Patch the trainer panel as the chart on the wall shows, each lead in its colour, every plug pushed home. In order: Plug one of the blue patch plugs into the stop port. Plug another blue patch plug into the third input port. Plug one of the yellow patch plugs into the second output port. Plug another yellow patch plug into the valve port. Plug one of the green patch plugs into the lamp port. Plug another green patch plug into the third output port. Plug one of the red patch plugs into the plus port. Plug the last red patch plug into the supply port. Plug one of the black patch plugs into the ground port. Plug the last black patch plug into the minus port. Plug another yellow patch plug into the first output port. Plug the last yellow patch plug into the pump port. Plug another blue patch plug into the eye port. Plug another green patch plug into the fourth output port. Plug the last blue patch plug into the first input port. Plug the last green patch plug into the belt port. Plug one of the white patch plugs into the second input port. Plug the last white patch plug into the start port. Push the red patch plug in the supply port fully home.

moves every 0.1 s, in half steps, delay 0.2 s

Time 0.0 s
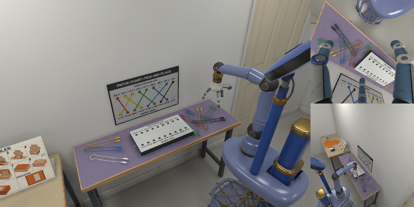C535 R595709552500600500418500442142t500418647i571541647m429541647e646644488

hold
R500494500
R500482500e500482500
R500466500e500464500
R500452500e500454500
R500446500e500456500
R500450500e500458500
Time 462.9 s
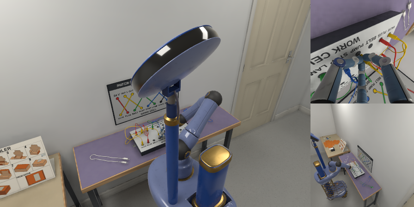C535 R493771531434574514429433522002t500494643i511503645m490504645e571662485

Rt500501500i491497496m509497495
Rt500495502i496501499m503500498
Rt500489503i503505501m496504500
Rt500487503i506507501m493506501
R498500501i508507502m492507502
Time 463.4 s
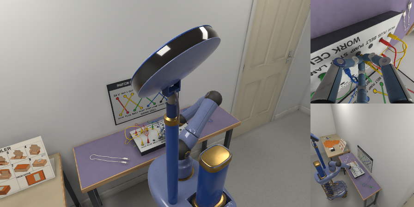C535 R493771531434574514429433522004t500492644i511503645m490504645e571662485

hold
Ri502502501m498502501
Ri501500500
R498496501499498489500i499500500m501499500
R494490501496492466500
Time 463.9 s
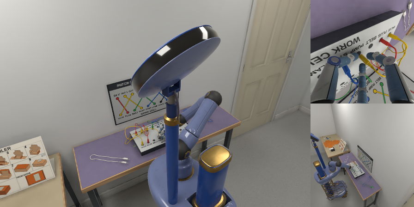C535 R492771531434574514429433522024t500481647i518511647m482511647e571662486

R487484502493486445500
R482478504491484433500e275396506
R483474506491484433500e291428489
R487476506494486438500
R491482504495488449500
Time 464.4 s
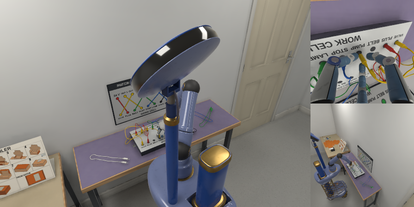C535 R491769531466594505407466516023t500481647i517510647m483510647e539644489

R493488504496492462500
R496492502499494476500
R498496501500498487500
hold
R500500500499500498500
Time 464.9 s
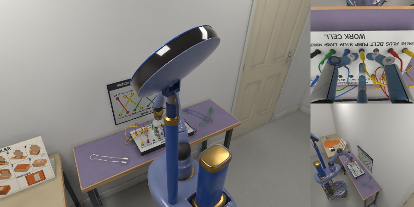C535 R490766531499600500400499509023t500481647i517510647m483510647e510639485

hold
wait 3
R500502500
hold
hold
hold
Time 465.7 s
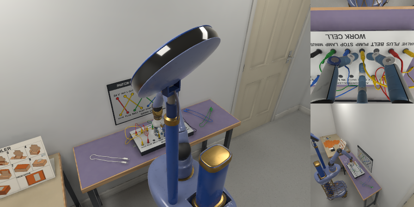C535 R490766531501600500400501509023t500481647i517510647m483510647e508639485

R497500499t500505500i496497500m505497500
R495500498
Rt500505500i496497500m505497500
Rt500505500i495497500m505497500
Rt500505500i495497500m505497500
R500500500t500505500i495497500m505497500
Rt500505500i495497499m505497499
